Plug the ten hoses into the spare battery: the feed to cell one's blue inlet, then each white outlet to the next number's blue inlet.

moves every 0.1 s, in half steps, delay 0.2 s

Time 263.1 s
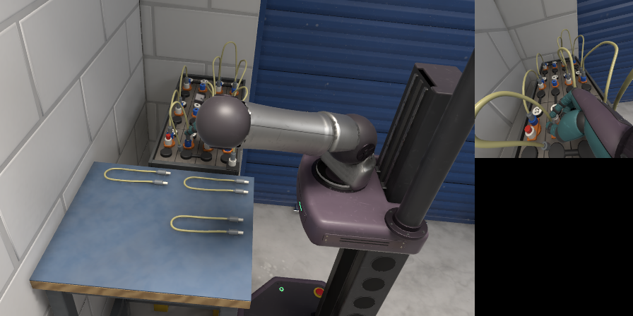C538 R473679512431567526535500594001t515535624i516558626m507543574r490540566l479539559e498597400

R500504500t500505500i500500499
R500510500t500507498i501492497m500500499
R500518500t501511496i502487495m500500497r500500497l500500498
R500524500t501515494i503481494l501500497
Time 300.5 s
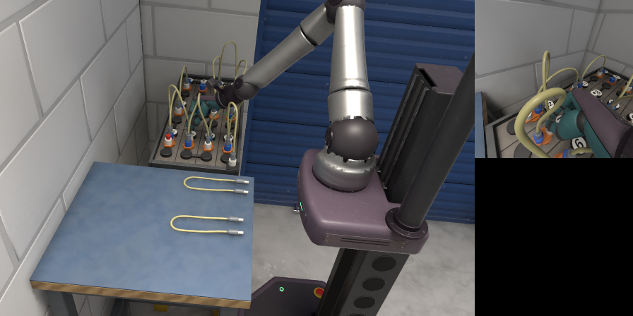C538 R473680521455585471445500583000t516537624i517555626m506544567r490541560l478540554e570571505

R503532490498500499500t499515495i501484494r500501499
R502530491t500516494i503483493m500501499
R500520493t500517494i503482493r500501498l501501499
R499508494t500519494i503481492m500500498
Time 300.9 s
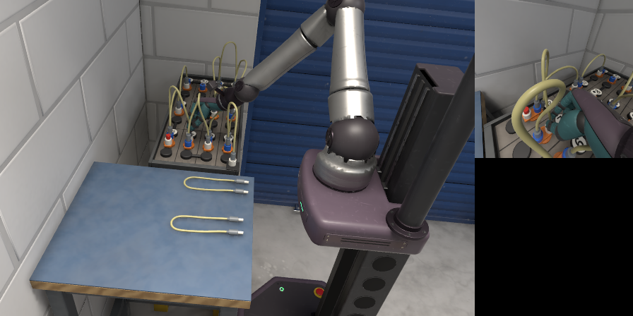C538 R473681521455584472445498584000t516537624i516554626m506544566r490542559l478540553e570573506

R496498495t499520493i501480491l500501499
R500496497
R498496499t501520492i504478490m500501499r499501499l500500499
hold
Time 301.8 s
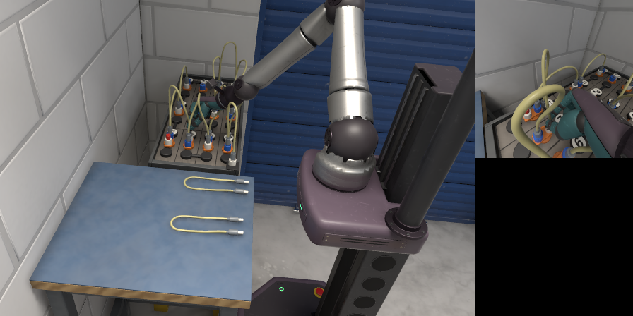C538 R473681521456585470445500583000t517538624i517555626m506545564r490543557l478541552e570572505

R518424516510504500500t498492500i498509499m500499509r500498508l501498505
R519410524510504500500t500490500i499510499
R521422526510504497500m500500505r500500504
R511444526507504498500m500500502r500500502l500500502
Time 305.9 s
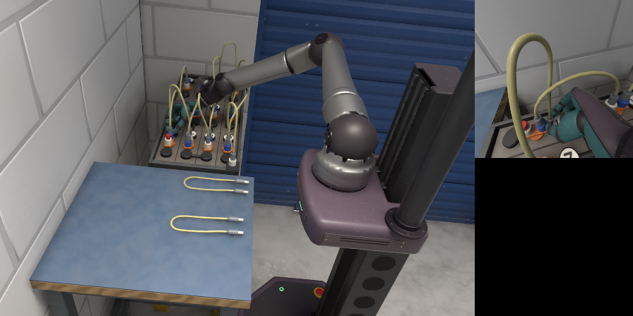C538 R456690528467573440415505553004t515532624i516559625m506544574r490541566l478539560e570608522

Ri501495499m500500497r500500497l501500497
Rt502508498i501493498m500500497r500500497
R506488499t502511497i501490497m500500497l501500498
R513476500500502497500m500500497r500500497l500500498
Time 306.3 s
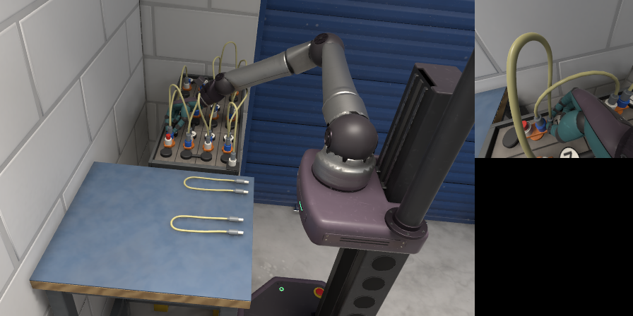C538 R456690528467573440415505553003t514534624i516560625m506544571r490540563l479539557e570608522

R522466501501504496500t502512497m500500497l500500498
R530462503504506495500t502511497i502490497m500500497r500501497l500500498
R539460505506506495500m500500497r500501497l500501498
R544458505508506496500i502489496m500500497
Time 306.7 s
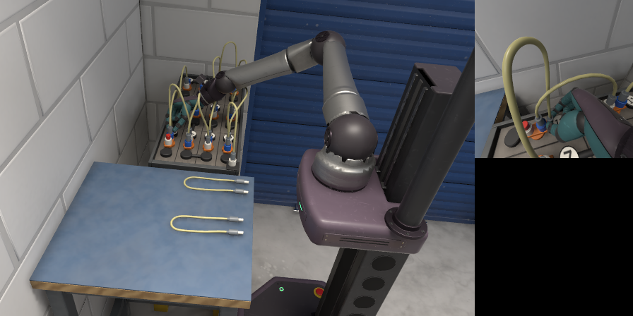C538 R457688528468573440416506553002t515535624i516559625m506544567r490540560l479539554e571605521

R551448516512508494500
R553438530516508492500t501511496i502487495r500501499l500501499
R551426549519510492500t500514495i502485494
R546422562522508491500t500516494i503482493m500501499r499501499l500501499
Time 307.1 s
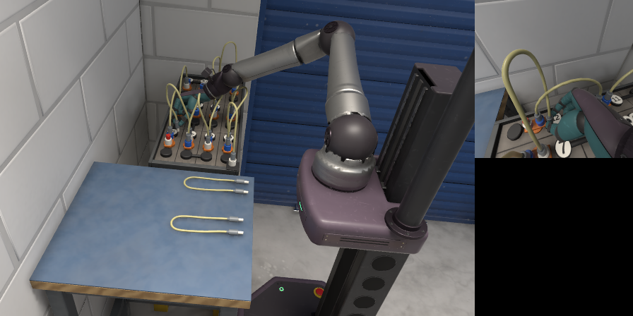C538 R462683529467576444417506556002t516535624i516560625m506545564r490541557l479540552e575596519

R537430571519508492500t501517493i503482493r499501499
R527448573518508493500t501515494i502486494
R517474573512508497500t499497503i499504503m500498512r500498510l501498509
R510490553i499503503
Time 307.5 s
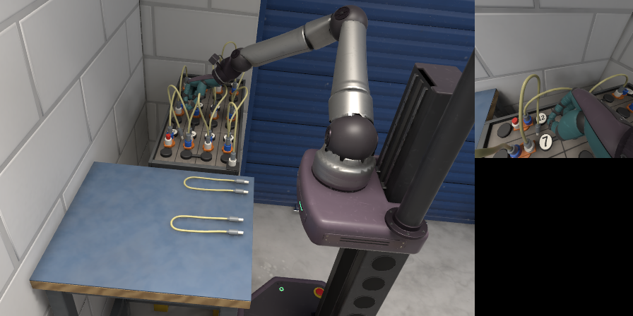C538 R470671538468583454421504561000t516542622i517552623m506545563r490542556l478541551e578584513

R506500532t500500502i500501502
Rt500503500i501496500
Rt500506500i501494499
Rt500506500
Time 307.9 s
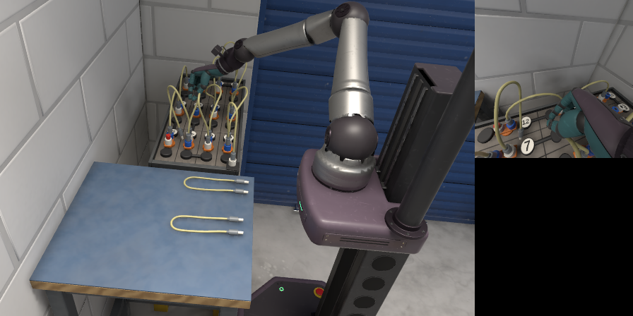C538 R472668548468586460423502564000t515540625i516555626m507543574r490540565l479539559e578583512

Ri501494498
Rt500506499i501495499
Rt501515495i502486495m500500498r500500499l500500499
Rt502525490i504477490m500500497r500500497l500500497
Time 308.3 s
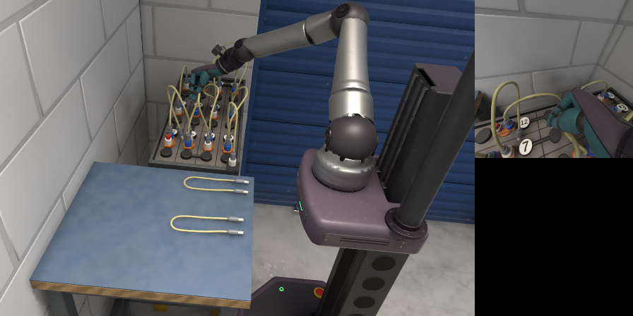C538 R472668548468586460423501564000t515542626i517553626m506543574r490540566l479539560e578583512

Rt503530487i505471486m500500497
Rm500500497r500500497l501500497
Rm500500497r500500497l501501498
Rt504529487i505472486m500500497l501501498
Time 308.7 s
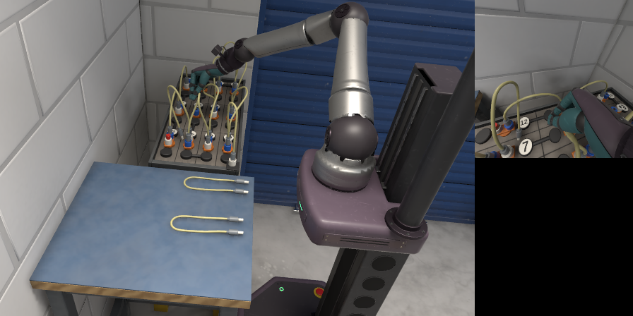C538 R472668548468586460423501564000t514544625i516553626m506544572r490540564l479539557e578583512

Rm500500497r500500497l500500498
Rm500500497l500500498
Rm500500497r500501497l500500498
Rm500500497l500501498
Rm500500497r500501498l500501498
Rr500501498
Rm500501498l500501499
Rr500501499
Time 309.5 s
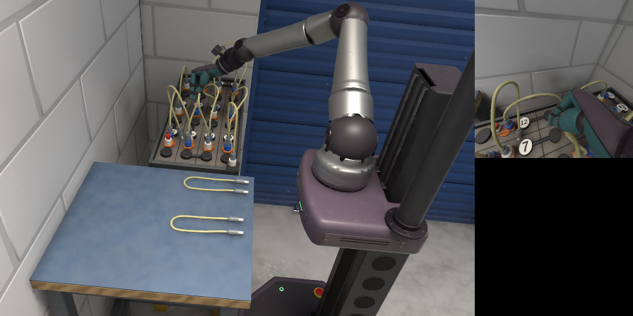C538 R472668548468586460423501564000t513544625i517552626m506544564r490541557l478541552e578583512

Rr500502499
hold
hold
hold
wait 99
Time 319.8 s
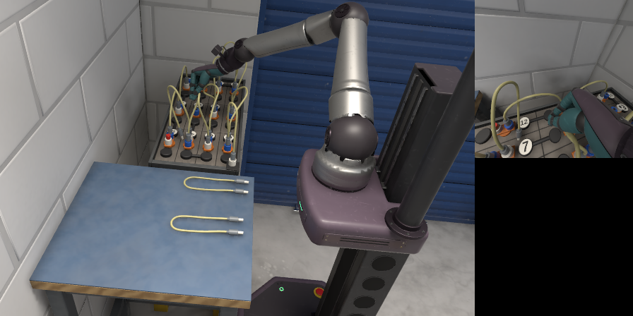C538 R472668548468586460423501564000t513544625i517552626m506545563r490543556l478542551e578583512

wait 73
R498496493500502497500i505473486
R493494490500502493500t504519492i503482491m500500502r500499502l500499501
R489494484500504490500t503500498i500499498m500500504r500497506l501499503
R487498480500504487500t502487499i498511499m500499506r500498507l501498507
R487502478499506484500t501486500i498512500m500498508l501498506
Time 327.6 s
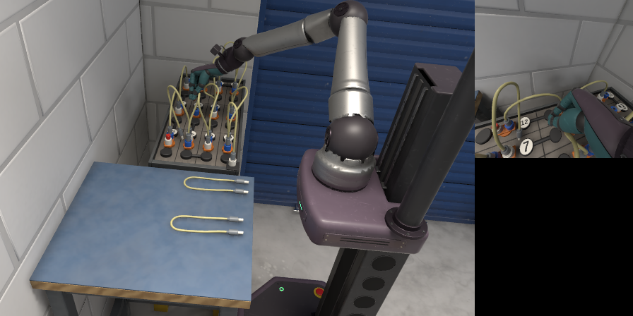C538 R472668548469586460424503565000t513544625i517552626m506545564r490543557l478541552e577582512

R488508473499508482500t500488500m500498505r500500502
R487516468497510480500t500494500m500499504r500500502l500500502
R489524462497512478500m500500502l500500502
R490530460495514476500r500500502
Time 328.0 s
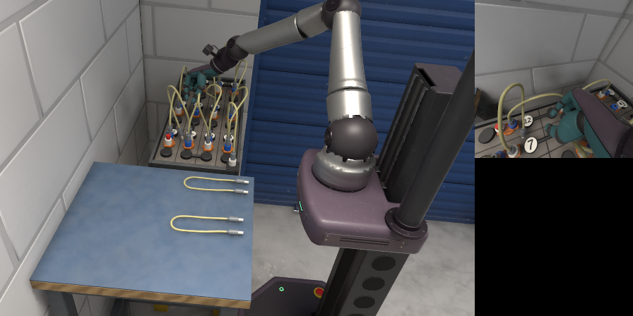C538 R470669545475588460426510567008t515530625i515564625m506543572r490541563l479539558e570577509

R491536458493514477500
R490546457493516477500r500499501
R490554457493516477500
R487558460493516480500
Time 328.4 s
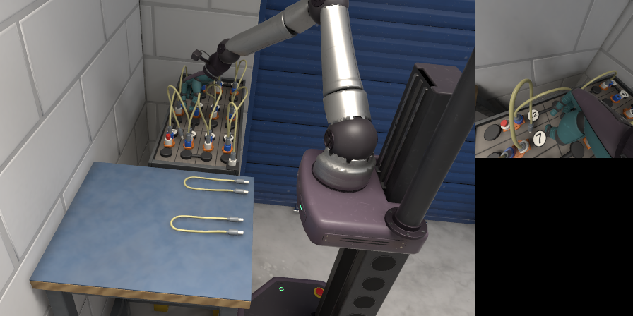C538 R469673539482590459432519571010t515529624i515564625m507543574r490541565l479539560e560571504

R487556465493514482500
R486552469495512486500
R485548471497510488500
R485540474497506490500
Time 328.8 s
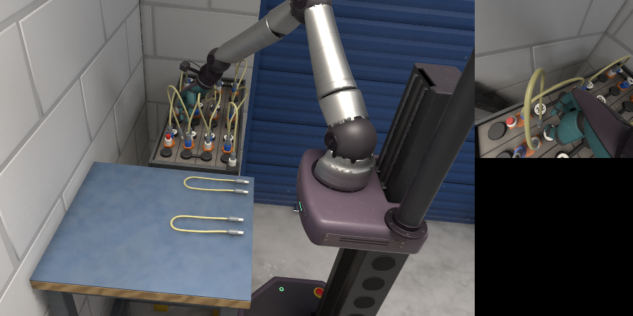C538 R467683533489589456442530575010t515529624i515564625m507543574r490540566l479539560e548571500

R485532476498504493500
R490520483
R496510489500500497500
hold
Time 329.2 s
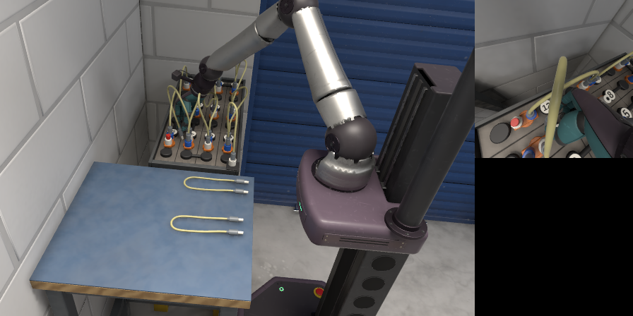C538 R464689529493589455446534577010t515529624i515564625m507543574r490540566l479539560e540573498

hold
hold
R511490506i500501500
R519480514499498502500
R527458523500494503500
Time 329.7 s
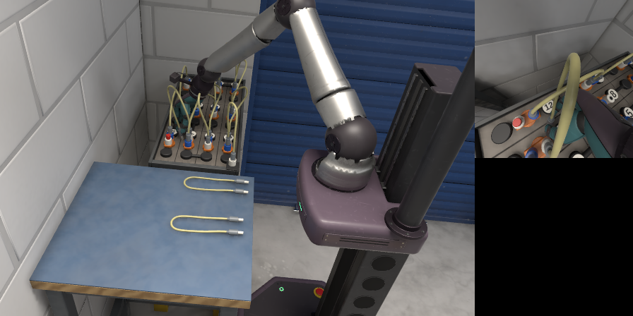C538 R464690528493589455446535577010t515529624i515564625m507543574r490540566l479539560e538573497

R534438528500488507500
R533414525502482514500
R530396523503478520500
R521390516505474524500
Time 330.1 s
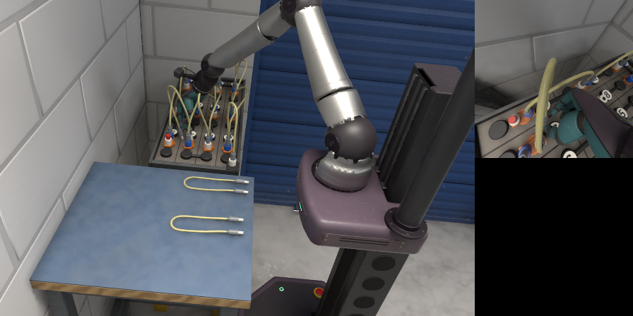C538 R466687531494589455445535576010t515529624i515565625m507543574r490540566l479539560e543572498

R510394513505474526500
R498410509507476528500
R488426509505478526500
R478442506505480524500
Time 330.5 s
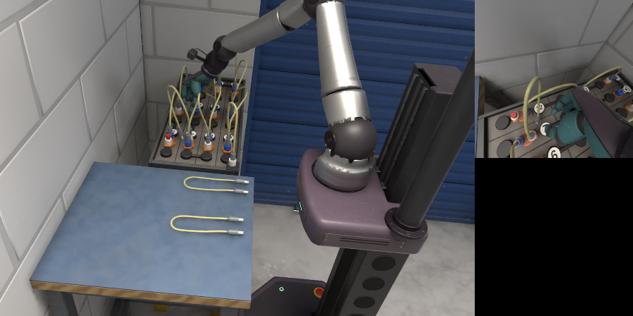C538 R470670535489589455432526568010t515529624i515565625m507543574r490540566l479539560e557567500

R469456504503484522500
R460468500504486521500
R453478499504488521500
R448488496506490519500
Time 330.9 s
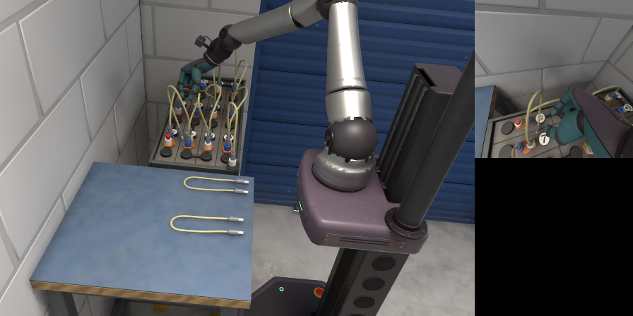C538 R467660536483588456422515561010t515529624i515565625m507543574r490540566l479539560e564569502

R446498492504490518500e497540530
R452504487504492515500e495538526
R464510485503494512500
R477508487
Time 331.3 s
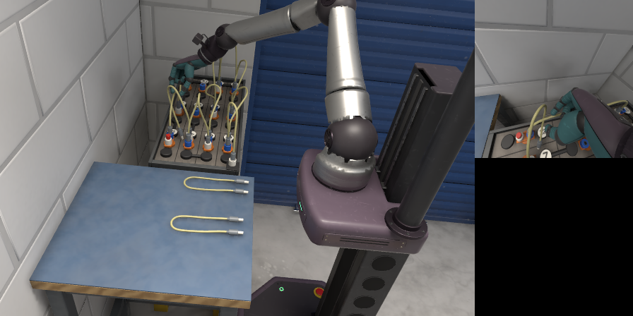C538 R461658536477587457418507557010t515529624i515565625m507543574r490540566l479539560e565573506

R489504492
hold
hold
hold
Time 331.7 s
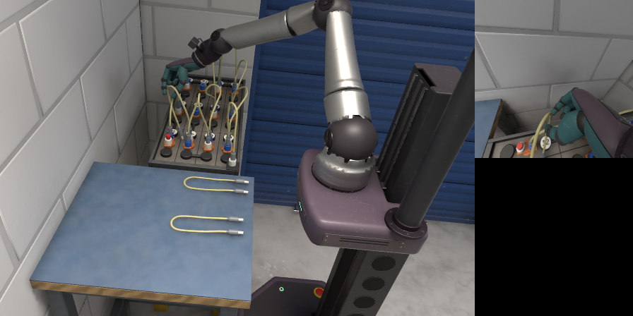C538 R454659534473587458416500554010t515529624i515565625m507543574r490540566l479539560e564577509

Rt500505500i500495500
R501498496
Rt500505500i500495500
Rt500504500i501494500
Rt500504500i501495500
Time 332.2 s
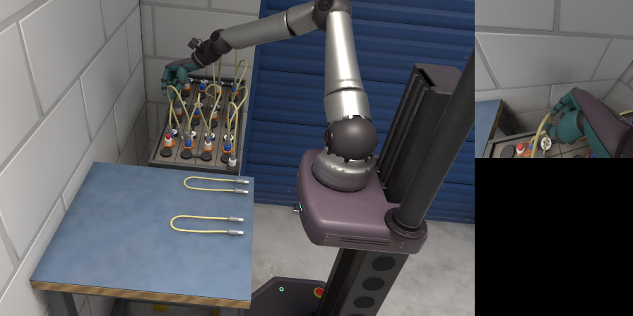C538 R454659534473586458416500554005t515532624i515562626m507543574r490540566l479539560e564577509

Rt500504500i501494500
Rt500504500i501494500
Rt500505500i501494499
Rt500506499i501493498
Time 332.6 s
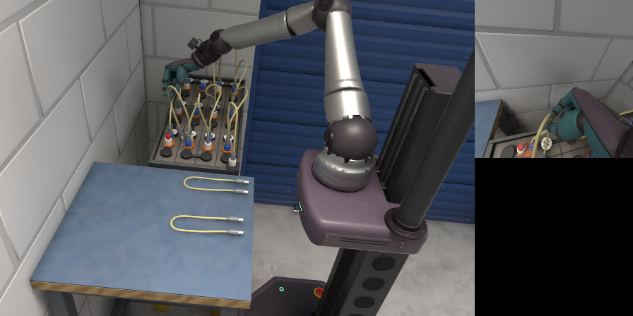C538 R454659534473586458416500554000t515536625i516556626m507543574r490540566l479539560e564577509

Rt500508499i500496499
Rt500506498i501492498
Rt501512496i502486495m500500498r500501498l500500498
Rt501518494i503480493m500500497r500500497l501500497
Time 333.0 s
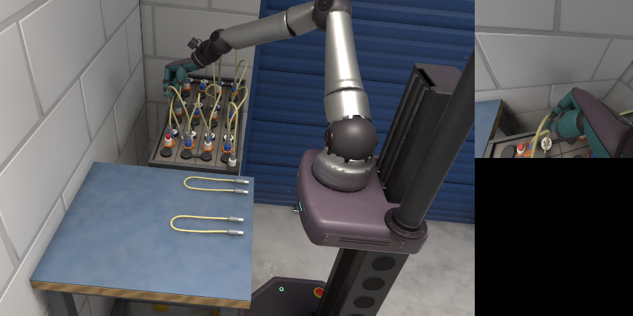C538 R454659534473586458416500554000t515538625i516556627m506543574r490540566l479539560e564577508

Rt501519493m500500497
Rm500500497r500500497l501501497
Rm500500497r500500497
Rm500500497l500500498
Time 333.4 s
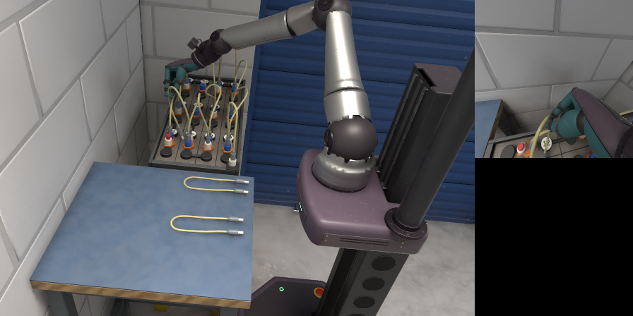C538 R454659534473586458416500554000t515537625i516553626m507543571r490540563l479539557e564577508

Rm500500497r500500497l500500498
Rm500500497l500500498
Rm500500497r500501497l500501498
Rm500500497l500501498
Rm500501498
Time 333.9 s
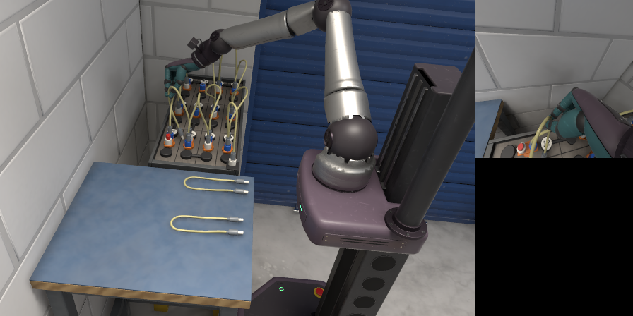C538 R454659534473586458416500554000t515537625i517552626m507543567r491540559l479540554e564577508

Rm500501498r499501499l500501498
Rm500501499
Rr499501499
Rr500502499
hold
R501496498
R496488499
R492478501
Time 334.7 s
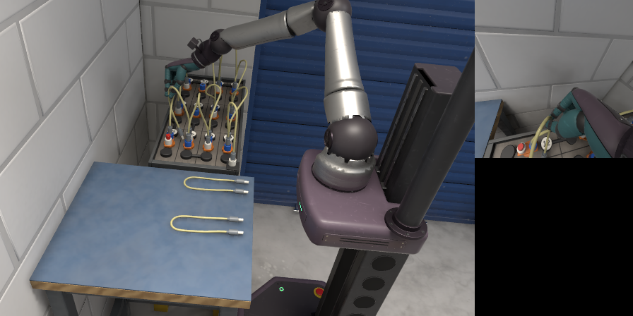C538 R454659534473586458416500554000t515537625i517552626m507545563r490543556l478542551e564577508

R487466500
R484460501
R482456497
R482456491
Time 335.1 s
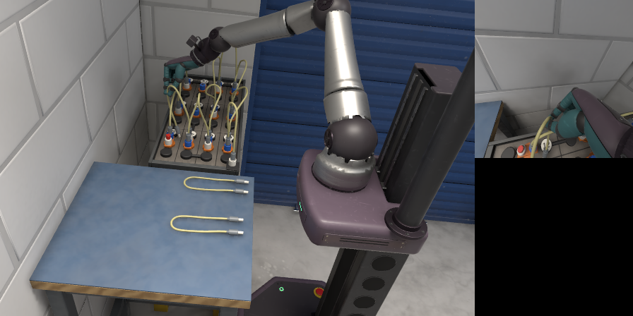C538 R453657534473586458416500554000t515537625i517552626m507545563r490543556l478542551e563576508

R483458482
R487460478
R490464470
R490466467
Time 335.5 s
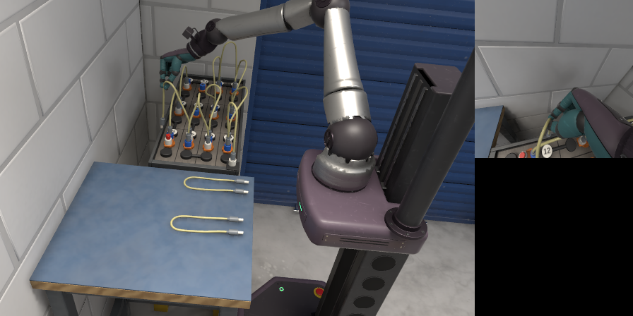C538 R450651534473587458416500554000t515537625i517552626m507545563r490543556l478542551e561574506

R491468468
R492472471
R496478479
hold
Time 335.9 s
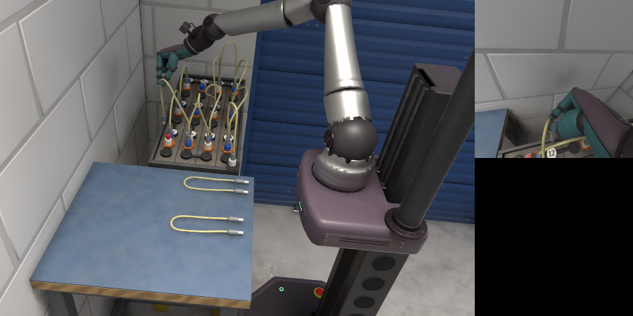C538 R448646529473587458416500554000t515537625i517552626m507545563r490543556l478542551e561570503

hold
hold
hold
hold
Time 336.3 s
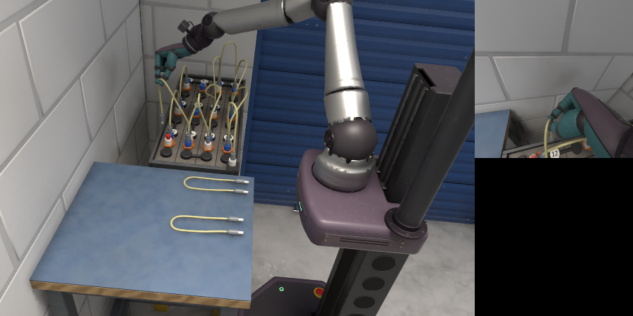C538 R448645527473587458416500554000t515536625i517552626m507545563r490543556l478542551e561568501

hold
hold
R502492487
R502492474
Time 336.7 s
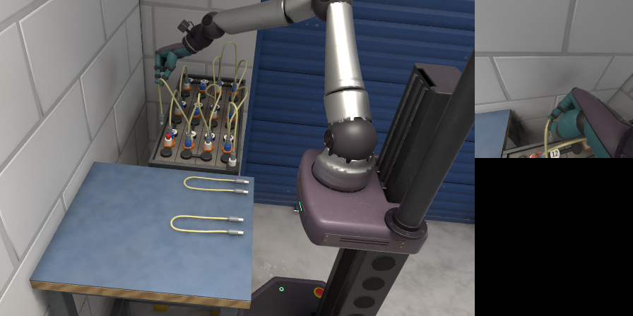C538 R448645527473587458416500554000t515536625i517552626m507545563r490543556l478542551e561568501

R505490461
R506490452
R509490449500502500500
R514488448500504500500
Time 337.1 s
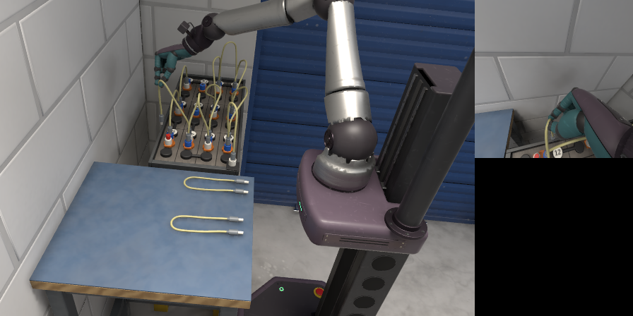C538 R448645524473587458416500554000t515536625i517552626m507545563r490543556l478542551e561567500

R519486452500506500500
R527484455500508500500
R533482463500510500500
R539480469500512500500
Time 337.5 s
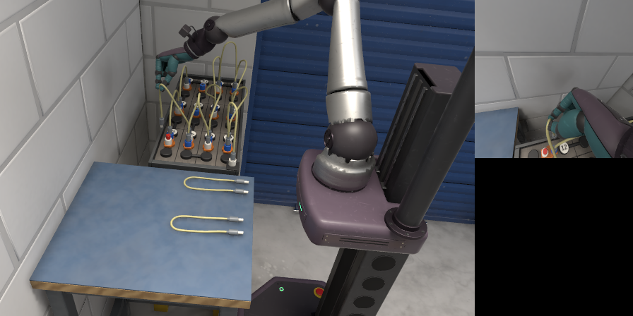C538 R450644516472587459417500555000t515536625i517552626m507545563r490543556l478542551e563563496

R543480477498510499500
R546480489498510499500
R546482502
R546484512
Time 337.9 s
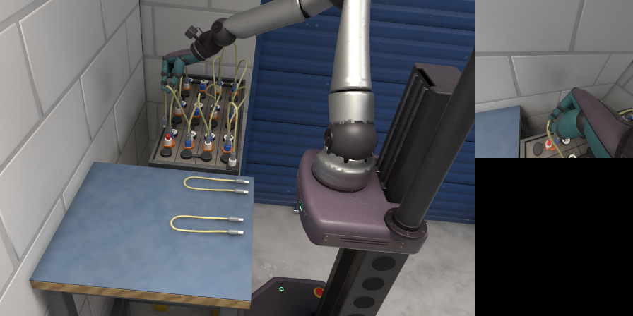C538 R456642512470587460420499559000t513536625i517552626m507545563r490543556l478542551e567558491

R540484523500506500500
R533488533501508498500
R524492538501512498500
R516498542502514497500
